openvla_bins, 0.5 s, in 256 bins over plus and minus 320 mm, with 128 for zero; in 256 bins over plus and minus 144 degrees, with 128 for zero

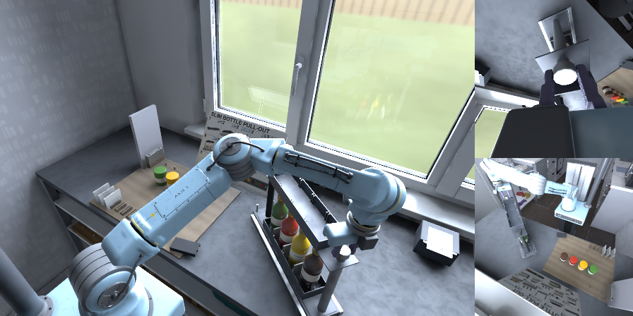R 271 221 677, -4 80 60, -98 9 -18, 32. Base. Camera 886, 1 -81 -58

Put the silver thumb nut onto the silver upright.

127 131 124 127 162 152 0 128 128 128
